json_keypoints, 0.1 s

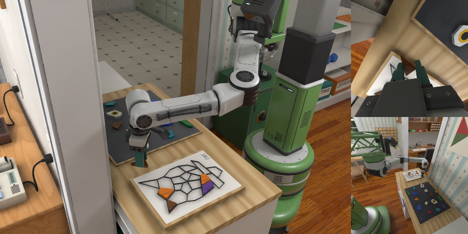R 879 139 71, 0 0 -100, -67 -74 0, 30. Base. Camera 1259 920 818, -46 -70 -55, -84 54 3
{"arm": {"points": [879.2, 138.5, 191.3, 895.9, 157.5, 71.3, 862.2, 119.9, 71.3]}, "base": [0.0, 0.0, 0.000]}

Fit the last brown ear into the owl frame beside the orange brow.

{"arm": {"points": [877.3, 186.5, 186.5, 893.8, 201.4, 66.5, 860.5, 171.7, 66.5]}}
